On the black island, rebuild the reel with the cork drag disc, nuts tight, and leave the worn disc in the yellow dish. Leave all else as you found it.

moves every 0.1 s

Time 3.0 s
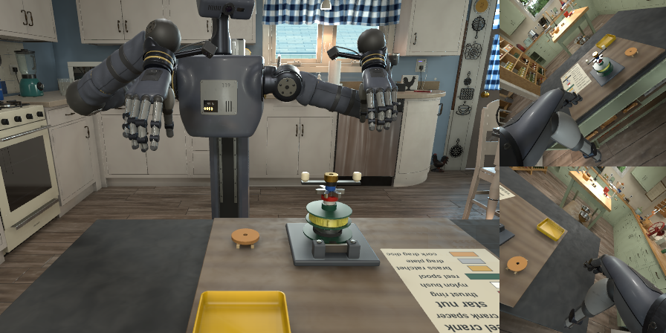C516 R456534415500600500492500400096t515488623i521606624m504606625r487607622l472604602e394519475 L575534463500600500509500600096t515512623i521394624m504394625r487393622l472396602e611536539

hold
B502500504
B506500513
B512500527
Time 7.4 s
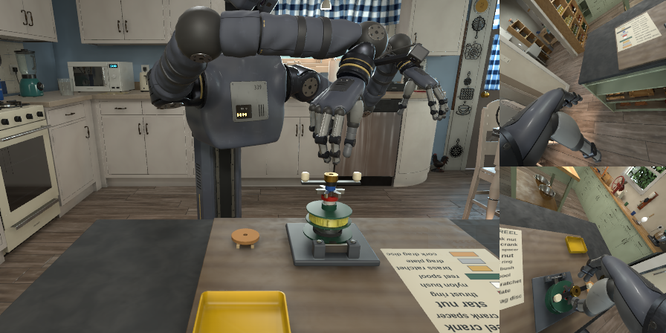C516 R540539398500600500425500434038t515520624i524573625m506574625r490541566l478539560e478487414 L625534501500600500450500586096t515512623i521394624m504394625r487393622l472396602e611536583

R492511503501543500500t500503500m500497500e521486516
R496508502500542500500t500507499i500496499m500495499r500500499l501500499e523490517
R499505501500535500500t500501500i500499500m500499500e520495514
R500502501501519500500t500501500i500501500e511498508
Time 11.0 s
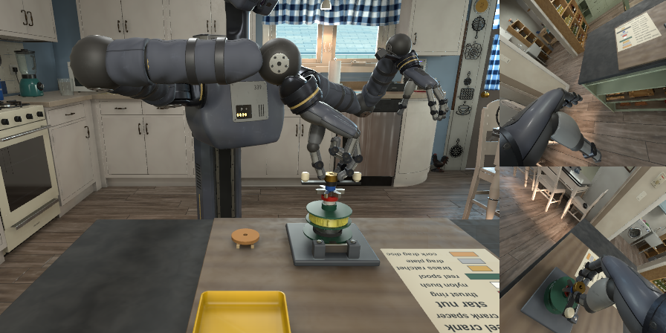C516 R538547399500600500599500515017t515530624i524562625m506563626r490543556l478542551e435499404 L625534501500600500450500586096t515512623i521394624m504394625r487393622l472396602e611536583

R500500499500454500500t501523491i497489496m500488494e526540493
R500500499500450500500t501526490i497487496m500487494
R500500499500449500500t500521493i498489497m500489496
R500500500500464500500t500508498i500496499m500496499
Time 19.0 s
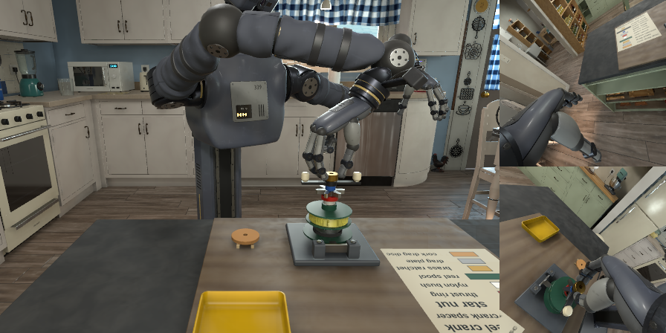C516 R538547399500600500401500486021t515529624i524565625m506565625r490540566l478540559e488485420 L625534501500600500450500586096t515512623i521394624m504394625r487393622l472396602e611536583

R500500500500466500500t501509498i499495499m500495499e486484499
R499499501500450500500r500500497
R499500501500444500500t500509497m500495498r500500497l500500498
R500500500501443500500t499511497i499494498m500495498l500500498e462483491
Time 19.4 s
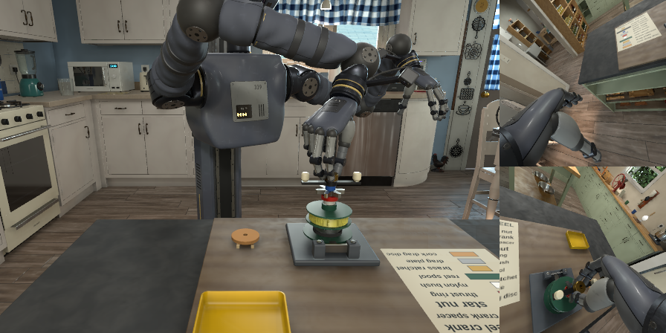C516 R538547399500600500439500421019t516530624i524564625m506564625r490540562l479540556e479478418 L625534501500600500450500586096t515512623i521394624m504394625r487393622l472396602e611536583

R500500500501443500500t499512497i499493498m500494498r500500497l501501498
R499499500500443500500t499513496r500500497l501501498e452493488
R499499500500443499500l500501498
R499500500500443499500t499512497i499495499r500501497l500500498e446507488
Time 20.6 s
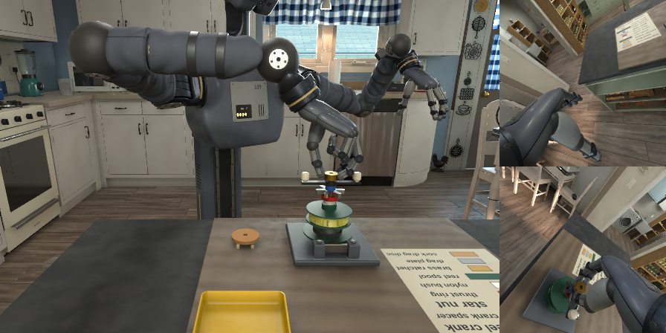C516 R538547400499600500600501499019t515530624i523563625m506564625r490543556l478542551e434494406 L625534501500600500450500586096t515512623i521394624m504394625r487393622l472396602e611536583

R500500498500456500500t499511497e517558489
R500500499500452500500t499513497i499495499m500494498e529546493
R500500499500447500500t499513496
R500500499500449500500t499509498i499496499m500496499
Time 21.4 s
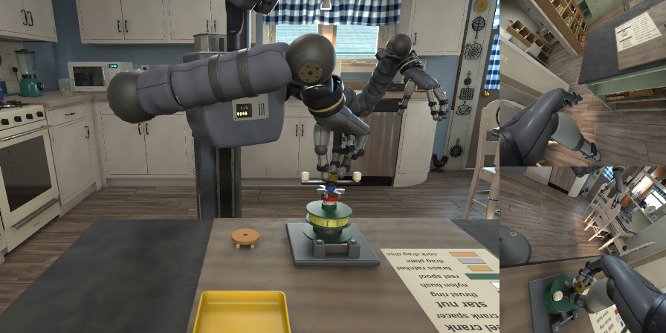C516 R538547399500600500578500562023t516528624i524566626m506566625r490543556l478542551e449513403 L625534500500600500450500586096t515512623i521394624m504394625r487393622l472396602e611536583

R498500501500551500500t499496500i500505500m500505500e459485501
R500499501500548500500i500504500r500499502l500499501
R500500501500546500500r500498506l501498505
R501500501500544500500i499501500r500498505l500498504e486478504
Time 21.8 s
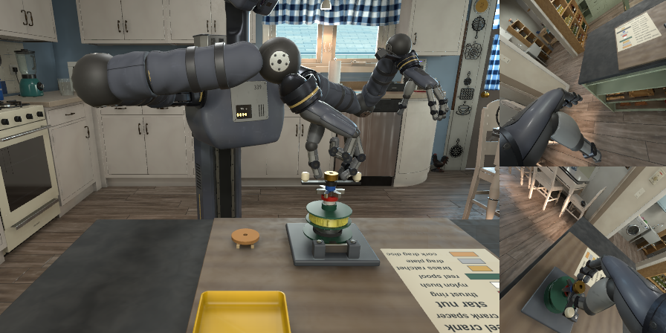C516 R537547399499600500600501495031t515524624i524570625m506570625r490541559l479540554e435506403 L625534501500600500450500586096t515512623i521394624m504394625r487393622l472396602e611536583

R500500501500543500500r500497505l501498504
R500499501500543500500r500498503l501498503e507476503
R501499501500543500500r500499503
R501500500500545500500l500500502
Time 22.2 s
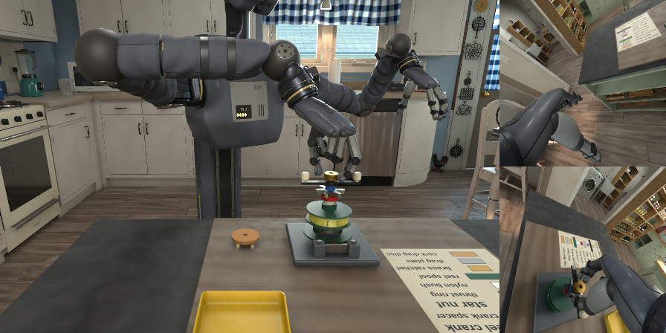C516 R537547400499600500577501436032t515524624i523570625m506570625r490539564l479538557e437497405 L625534501500600500450500586096t515512623i521394624m504394625r487393622l472396602e611536583

R501501500500551500500r500500502
R501500499500556500500r500501501e546483504
R501499500500558500500r500501501l500501501
R501499500500558501500r500501501
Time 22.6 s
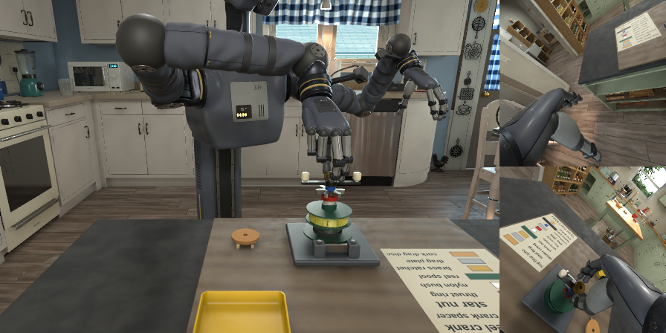C516 R538547399501600500515500401032t515524624i523570625m506570625r490540565l479539559e455491406 L625534501500600500450500586096t515512623i521394624m504394625r487393622l472396602e611536583

R501501501500558501500e555485516
R501501501501559501500e552475523
R500499500500559501500e548477526
R500499500500558501500t500505500i500495500m500495500e543488524
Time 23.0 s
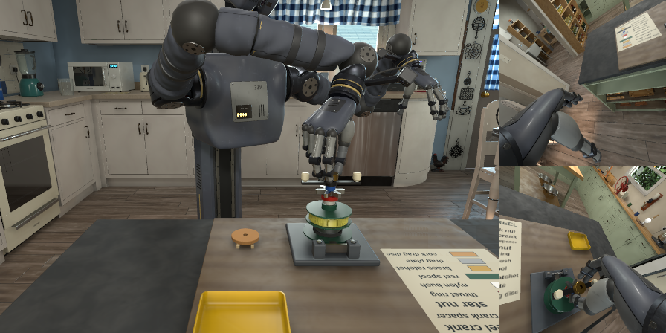C516 R538547399500600500425500433031t515524624i523570625m506570625r490540566l478539559e477483415 L625534501500600500450500586096t515512623i521394624m504394625r487393622l472396602e611536583

R500500500500558500500e537498520
R500500500500550500500i500495500m500495500e528504514
R500500500500528500500t500504500i500494500m500495500
Rt500504500m500499500
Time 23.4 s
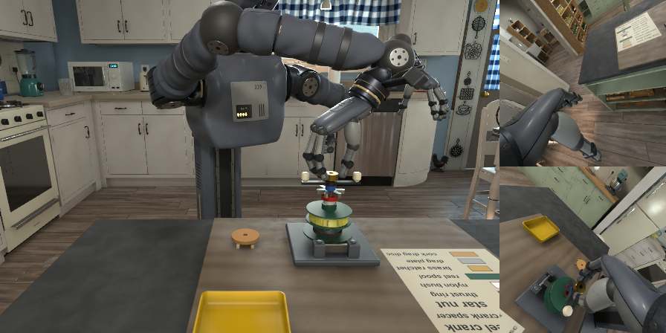C516 R538547399500600500401500486021t515529625i524564626m506565626r490540566l478539559e488483421 L625534500500600500450500586096t515512623i521394624m504394625r487393622l472396602e611536583

Rt500501500i500500499
Rt500504499i500497499m500497499
R500500500501493500500t500509497i499495498m500494497r500500497l500500498
R500500500501471500500t500510497i499494498l501500497e489487500
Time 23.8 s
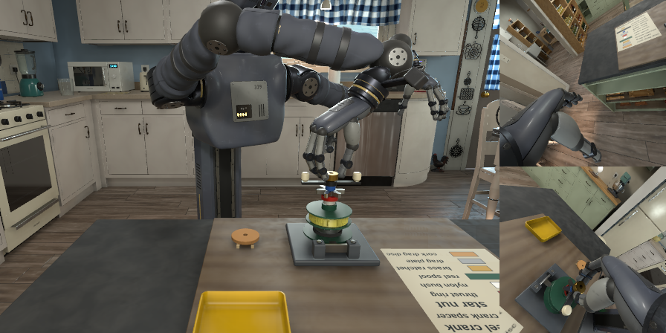C516 R538547399500600501403500476019t516530624i524564625m507565625r490540564l478539558e488483420 L625534500500600500450500586096t515512623i521394624m504394625r487393622l472396602e611536583

R500500500500451500500i499493498m500493497r500500497
R500499501499444500500t500510497r500500497l501501497
R500499501500443500500t501512497i499493499m499493498r500500497e463481492
R500499500500443500500t501514496i498492498m499492498r500500497l500501498
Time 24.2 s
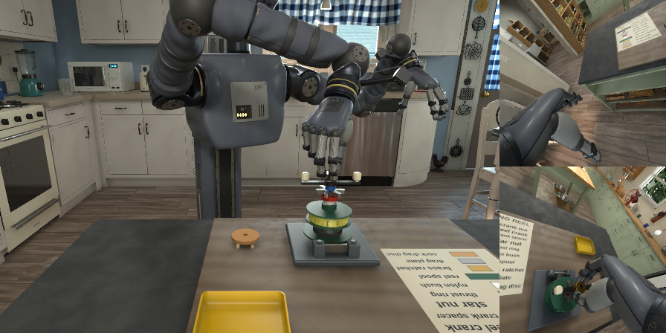C516 R538547399500600500444500417019t515530624i524563625m506564625r490540561l479540555e476475418 L625534501500600500450500586096t515512623i521394624m504394625r487393622l472396602e611536583

R499499500500443499500r500500497l500500498e453492488
R499500501501443499500l500500498
R499500501500444500500r500501498l500501498e448506487
R499500500500445500500
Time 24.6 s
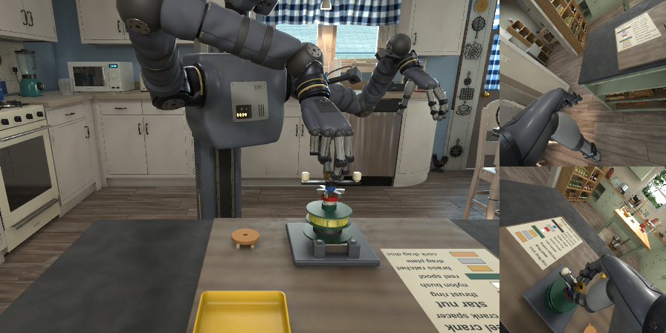C516 R538547400500600500537500407018t516530624i523563626m506564626r491541558l479541552e454474413 L625534500500600500450500586096t515512623i521394624m504394625r487393622l472396602e611536583

R499500500500447500500e453517490
R499500500500452500500r499501499l500501499
R499500500501458500500
R499500499501461500500
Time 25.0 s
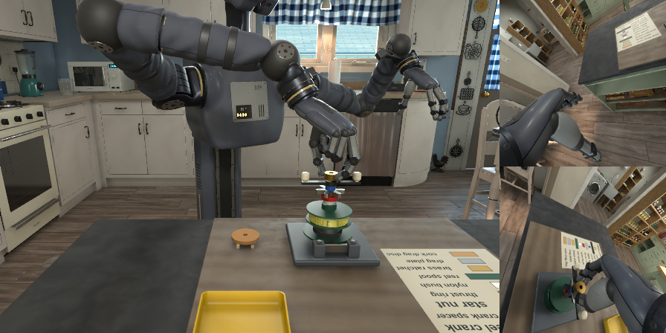C516 R538547400499600500588501453018t516530624i523563626m506564626r490542557l478542551e438482409 L625534500500600500450500586096t515512623i521394624m504394625r487393622l472396602e611536583

R500500499501462499500r500501499
R500500499501463499500e494534490
R500500499501463500500e501545488
R500500499500459500500e512555488
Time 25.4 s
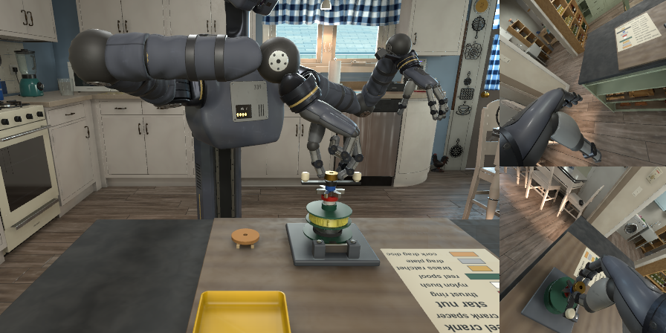C516 R538547399500600500600500508018t516530624i523563625m506563626r490542556l478542551e435497405 L625534501500600500450500586096t515512623i521394624m504394625r487393622l472396602e611536583

R500500499500454500500e525551491
R500500499500449500500t499514496
R500500499500446500500t499513497i499493498m500494498
R500500500500459500500t499506499i500497499m500497499
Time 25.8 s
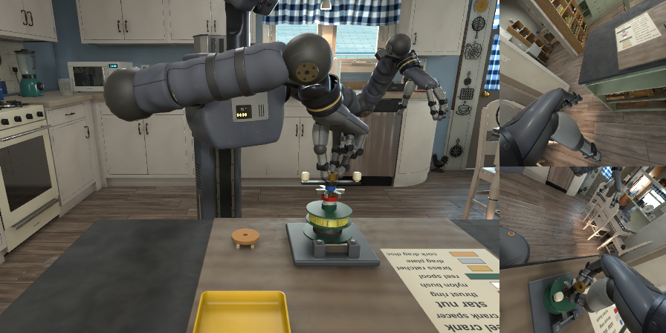C516 R538547399501600500567499574019t516530624i523563626m506563626r490542556l478542551e448512402 L625534501500600500450500586096t515512623i521394624m504394625r487393622l472396602e611536583

R500500500500480501500t500499500i500501500m500501500
R500500500500510501500t500498500i500502500m500502500
R500500500500539501500t500497500i500503500m500503500
R499500500500550501500t500497500i500504500m500504500e457489501
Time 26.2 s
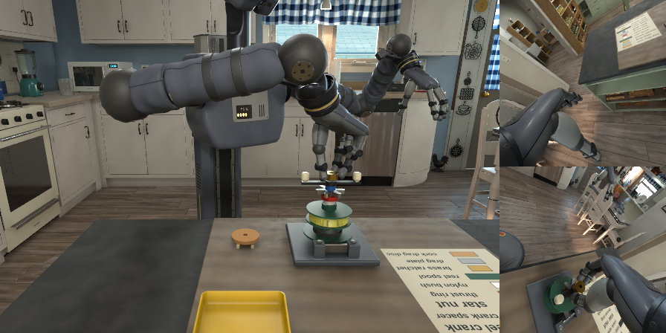C516 R538547399500600500585500552024t517527625i524566626m506566626r490542556l478542551e446513402 L625534500500600500450500586096t515512623i521394624m504394625r487393622l472396602e611536583

R499499501500549500500t499496500i500506500m500505500r500498502l500499501
R500500501500546500500i500504500r500498506l501498505e472477504
R501500502500544500500i500502500l500499504
R500500501500544500500t499499500l501498504
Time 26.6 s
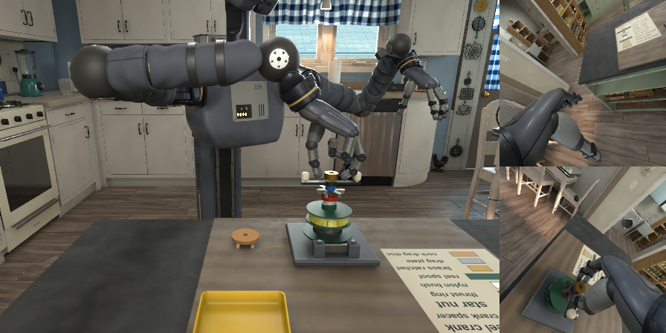C516 R538547399499600500599501486032t516524625i524571626m506570626r490540562l478540555e434503404 L625534501500600500450500586096t515512623i521394624m504394625r487393622l472396602e611536583

R500500501500543499500r500500502l501498503e501480503
R501499500500543499500r500500502l501499503
R501500500500544500500r500500502e520483501
R501500500500549501500r500500502
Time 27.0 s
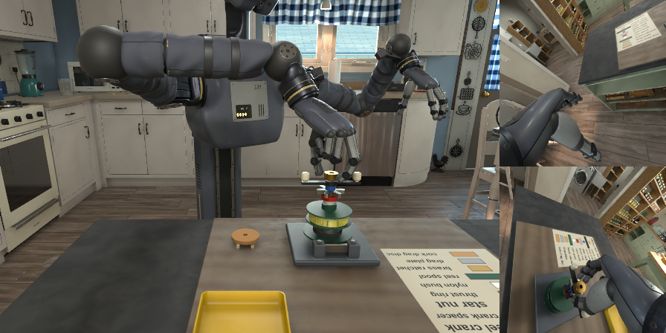C516 R538547399500600500569500428032t515523625i524571626m506570626r490540564l479539558e438495405 L625534501500600500450500586096t515512623i521394624m504394625r487393622l472396602e611536583

R501499500500554500500r500500502l500500501e542483503
R501500500500557500500l500500501
R501500499500558501500r500500501e554488509
R501501500501559501500e555486514
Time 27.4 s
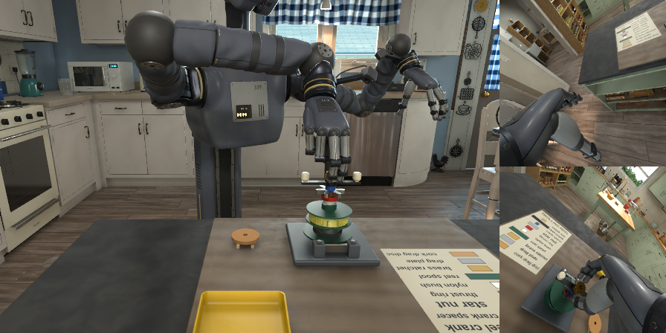C516 R538547399501600500491500400032t515523625i524571626m506570626r490540566l479539559e458490407 L625534501500600500450500586096t515512623i521394624m504394625r487393622l472396602e611536583

R501500501500559501500e553480520
R500499501500558501500e549482523
R500499500500558501500t500503500i500496500m500497500e545487524
R500500500501558501500t500506500i500494500m500494500e540493523
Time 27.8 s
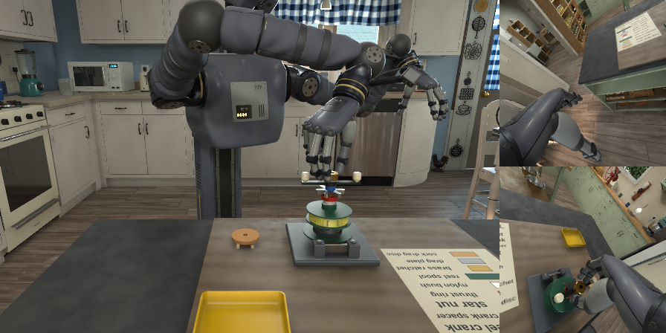C516 R538547399500600500417500444029t515525625i524569626m506569626r490540566l479539559e479483416 L625534501500600500450500586096t515512623i521394624m504394625r487393622l472396602e611536583

R500499500500556500500i500494500e533502517
R500500500500538500500t500505500i500494500m501494500
R500500500500515500500t500505500i500494500m501494500
Rt500500499i500498499m500498499
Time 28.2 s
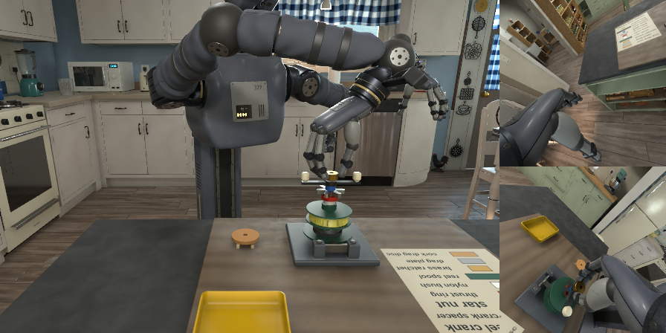C516 R538546399500600500401500486020t515529625i524563626m507564627r490540566l479539559e488484420 L625534500500600500450500586096t515512623i521394624m504394625r487393622l472396602e611536583

Rt501506498i499497499m499496498
Rt501512496i499495498m499494497r500500497l500500498
Rt502516496i499493498m500492497l501500497
R500500500500491500500t502514496i499492498r500500497
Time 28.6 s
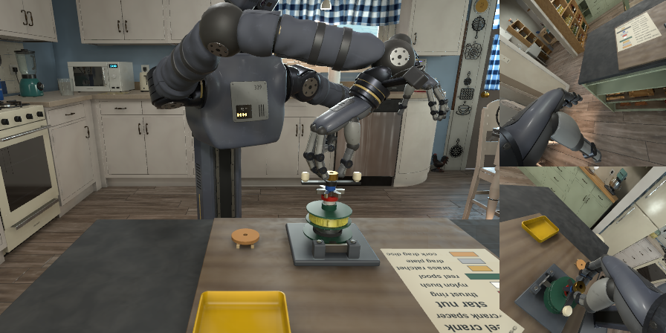C516 R538547399500600500401500484018t515531624i524563626m506564626r490540563l479539557e488484420 L625534500500600500450500586096t515512623i521394624m504394625r487393622l472396602e611536583

R500500500500469500500r500500497l501501497e487486499
R500500500500450500500t501513496r500500497
R500500500500443500500r500500497l500500498e468479494
R500500500501443499500r500500497l500500498
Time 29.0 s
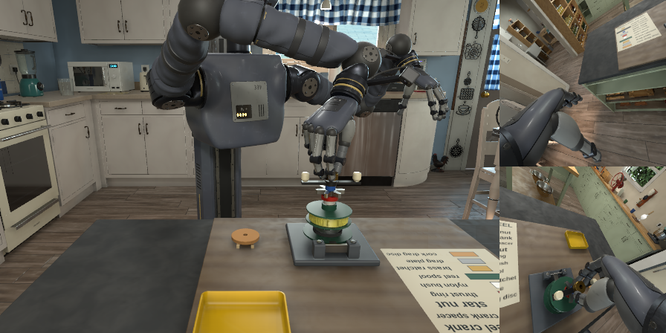C516 R538547399500600500438500422018t516531624i524563626m506564626r490540560l479540554e479477419 L625534501500600500450500586096t515512623i521394624m504394625r487393622l472396602e611536583

R500500500501443500500e457487489
R500500500500443500500r500501498l500501498
R500500500500443500500e449500487
R500500500500443499500
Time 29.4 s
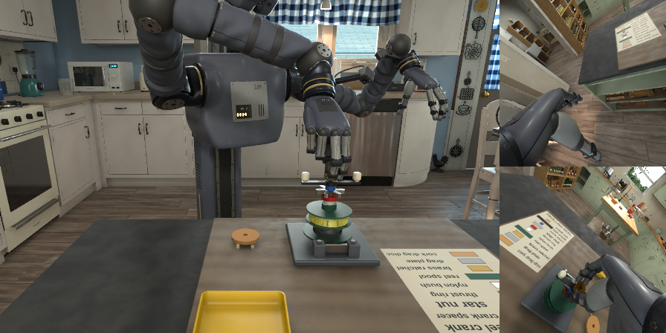C516 R538547399499600500519500402018t516530624i524563626m506563626r490541558l479540552e459474414 L625534501500600500450500586096t515512623i521394624m504394625r487393622l472396602e611536583

R500500500500443499500t501514496r499501499l500501499e447514488
R500500500500446500500
R500500500500453500500
R500500500501458500500r500501499e474519494
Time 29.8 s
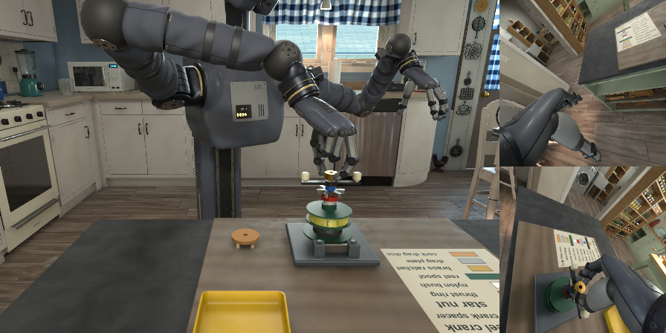C516 R538547399499600500582501443018t516530624i524563626m506563626r490542557l478541551e440481409 L625534500500600500450500586096t515512623i521394624m504394625r487393622l472396602e611536583

R500500500501460500500
R500500500500461499500
R500500500500462499500e494537490
R500500500499460500500e503549488
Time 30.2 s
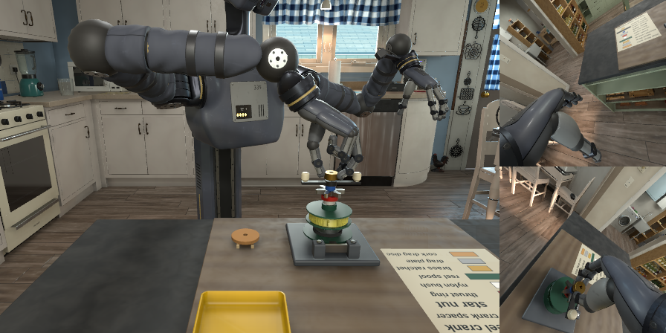C516 R538547399500600500600500497018t516530624i524563626m506563626r490542556l478541551e434493406 L625534501500600500450500586096t515512623i521394624m504394625r487393622l472396602e611536583

R500500500499456500500e514555489
R500500500500452500500e528549492
R500500499500448500500
R500500500500448500500t500511497i499495498m500495498
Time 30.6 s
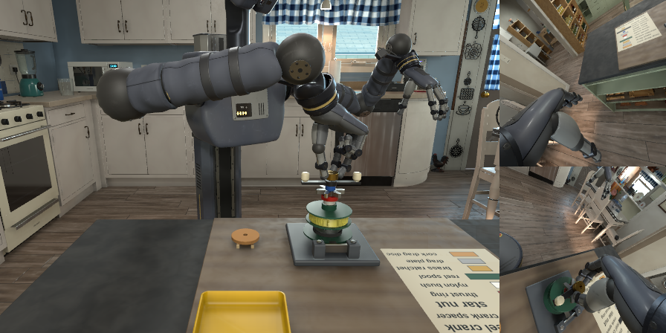C516 R538547399500600500576500565018t516530624i524563626m506563626r490542556l478541551e445512402 L625534501500600500450500586096t515512623i521394624m504394625r487393622l472396602e610536584

R500500500500465500500t500504499i500498499m500498499
R500500500500488500500t500499500i500501500m500501500
R499500500499519500500t500498500i500502500m500503500
R499500500499544500500t499497500i500504500m500504500e459494499
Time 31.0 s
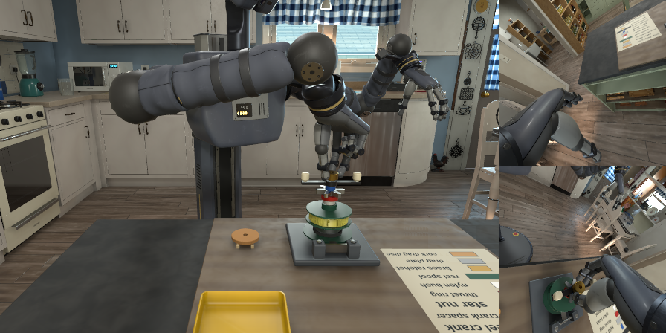C516 R538547399499600500577500564023t516527624i525565626m506565626r490542556l478541551e450513403 L625534500500600500450500586096t515512623i521394624m504394625r487393622l472396602e610536583

R499500500499552500500t500496500i500504500m500504500e456485501
R499499501500549500500t499496500i499506500m500505500r500499502l500499502
R500499501500546499500i499504500r500498506l500498505e476479504
R501499501500544499500r500500505l500499504
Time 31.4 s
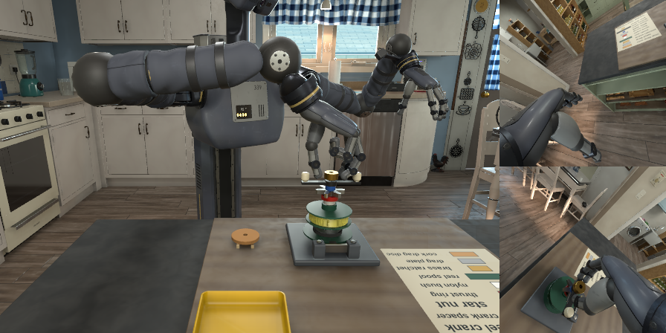C516 R538547399499600500600501497032t515524624i524571626m506570626r490541560l478540555e435506403 L625534501500600500450500586096t515512623i521394624m504394625r487393622l472396602e611536583

R500499501500543500500r500499503
R500499501500543500500r500500502l501500502e505476503
R501500500500543500500r500500502
R501500500500545500500r500500502l500500502
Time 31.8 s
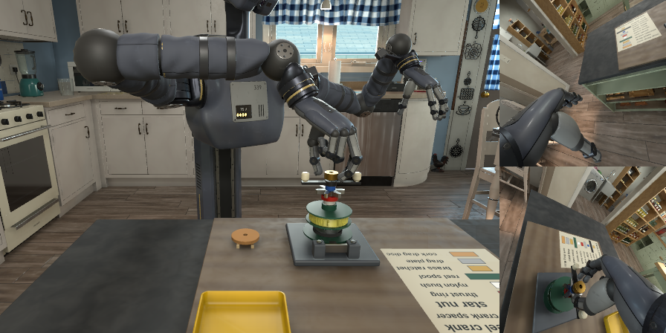C516 R538547399499600500578501437033t515523624i524571626m506571626r490541563l479540557e437497405 L625534501500600500450500586096t515512623i521394624m504394625r487393622l472396602e611536583

R501500500500550500500r500500502l500500502e535483502
R501499500500555500500r500500502
R501500500500558500500r500500502
R501500500500559500500l501500501e554492509
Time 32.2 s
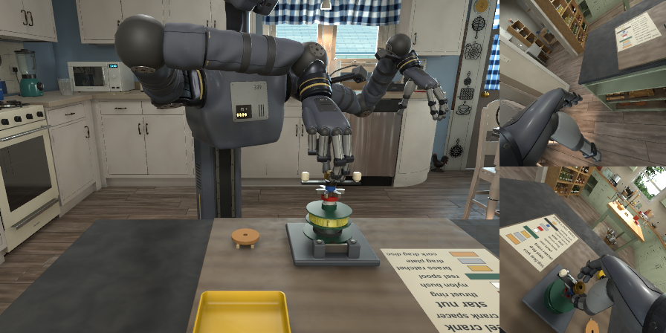C516 R538547399501600500506500400033t515523624i524571626m506571626r490541566l478540559e454491406 L625534501500600500450500586096t515512623i521394624m504394625r487393622l472396602e611536583

R501501501501558501500e554483516
R500500501501558501500l500499501e552477522
R500499500500559501500e549479525
R500499500500558501500t500505500i500494500m500494500e544487524
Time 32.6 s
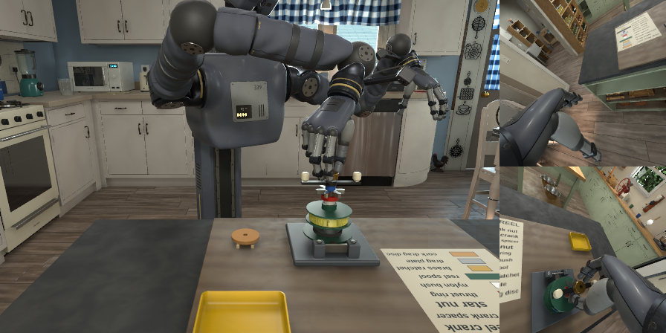C516 R538547399500600500427500432032t515523624i524571626m506571626r490541566l478539560e476483414 L625534501500600500450500586096t515512623i521394624m504394625r487393622l472396602e611536583

R500500500500558501500e539496522
R500500499500552500500t500505500i500494500m500494500
R501499499500530500500t500504500i500494500m500494500
R500500500501510500500t500504500i500494500m500499499
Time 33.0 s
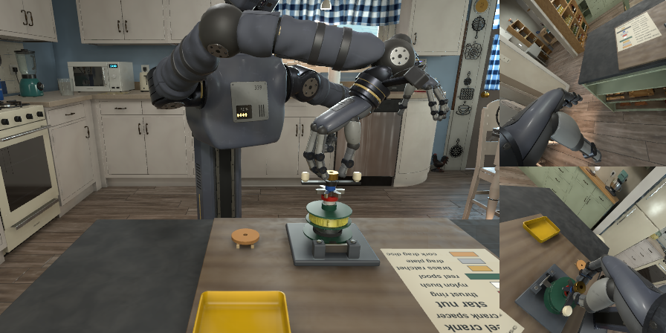C516 R538546399500600500401500485021t515529625i524564626m507565627r490541566l478539560e488484420 L625534500500600500450500586096t515512623i521394624m504394625r487393622l472396602e611536583

Rt499500500i500498500m500497499
Rt500506499i499497499m500495498r500500499l501500499
R500501501500494500500t501510497i499495498m499493498r500500497l501500497
R500501501500473500500t501512496i499494497m499493497e489486500
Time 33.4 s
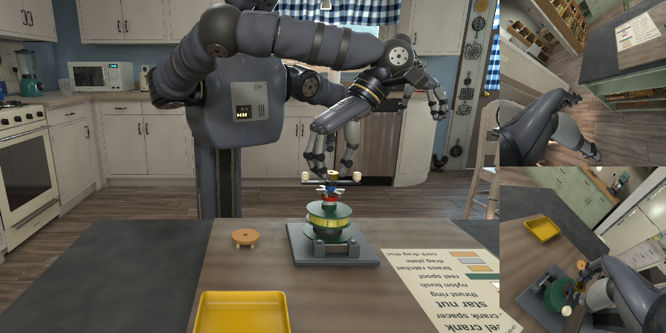C516 R538547399500600500403500477019t516530624i524563626m506564626r490541564l479539558e488484420 L625534500500600500450500586096t515512623i521394624m504394625r487393622l472396602e611536583

R500500501500452499500t501512496i499493497m499493497r500500497l501500497
R500499501500444499500t500513496m500492497r500500497l501501497
R500499500500443500500i498492498m500493498e465482492
R500499500500443500500r500500497l500500498
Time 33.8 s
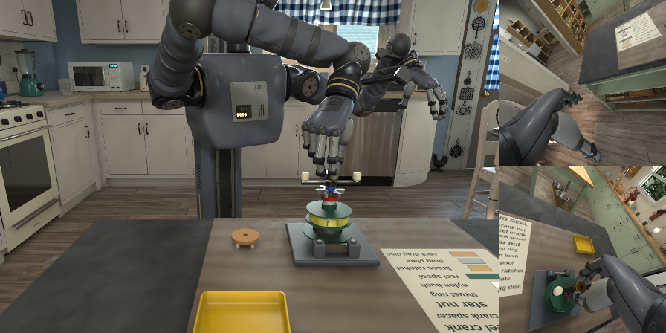C516 R538547399500600501452500412018t516530624i524563625m506563625r490540561l479540555e476476418 L625534501500600500450500586096t515512623i521394624m504394625r487393622l472396602e611536583

R500499500500443500500l500500498e454491489
R499500500500443499500t499513496r500501497l500500498
R499500501500443499500e446506487
R499500501500443500500r500501498l500501498
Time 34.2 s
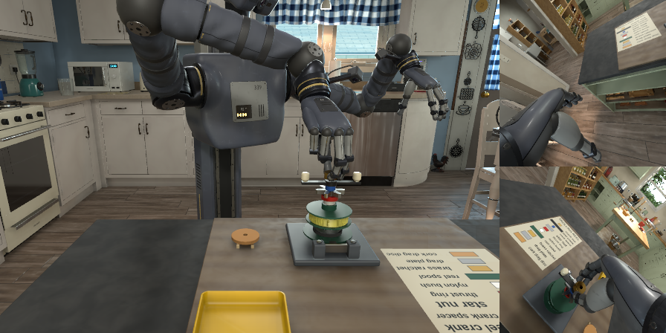C516 R538547400500600500536500407018t516530624i523563625m506563626r490541558l479540553e454475412 L625534500500600500450500586096t515512623i521394624m504394625r487393622l472396602e611536583

R499500500500445500500e452517490
R499500500501451499500t498513496r499501498
R499500500501458499500
R499500499500461500500r499501499l500501500
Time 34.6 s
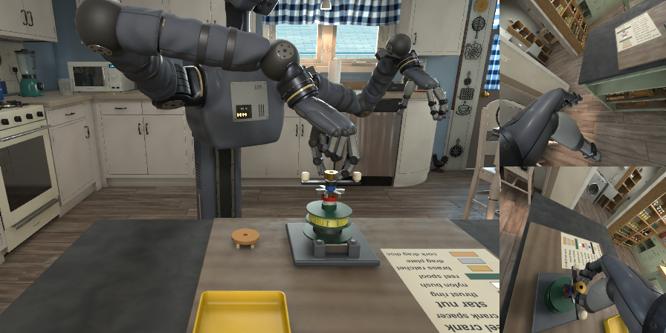C516 R538546400500600500588500453018t515530624i523563625m506563626r490542556l478541551e437483409 L625534500500600500450500586096t515512623i521394624m504394625r487393622l472396602e611536583

R500500499500462500500
R500500499501462500500e493533491
R500499499501461500500e502548488
R500499499501457500500e512555489
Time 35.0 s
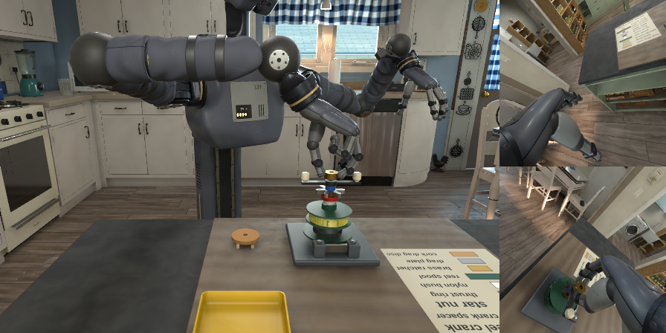C516 R538546399500600500599500510018t515530624i523563625m506563626r490542556l478541551e435498405 L625534501500600500450500586096t515512623i521394624m504394625r487393622l472396602e611536583

R500500499500453500500e525550492
R500500499500449500500
R500500499500446500500t499511497i499494498m500495498r500501500
R500500499500460500500t499505499i500497499m500498499
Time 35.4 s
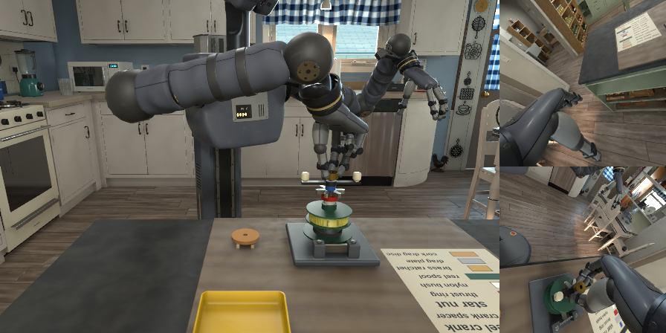C516 R538546399501600500566499575018t516530624i523563625m506563626r490543556l478541551e449513402 L625534501500600500450500586096t515512623i521394624m504394625r487393622l472396602e611536583

R501500499501483501500t500499500i500501500m500501500r500499500
R500500500500514501500t500498500i500502500m500502500r500499500
R500500500499541501500t499497500i499503500m500503500
R499500500500551501500t500497500i500504500m500504500e457486501
